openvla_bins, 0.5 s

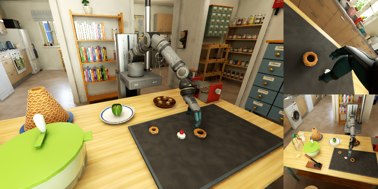R 229 118 576, 0 91 42, 16 41 -90, 62, tips 13 2 105, 18 77 106, 3 77 105. Base. Camera 433, -1 -91 -41

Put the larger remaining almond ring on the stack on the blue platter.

155 143 131 128 119 125 197 128 128 128 128 128 128 128 128 128 128 128 128
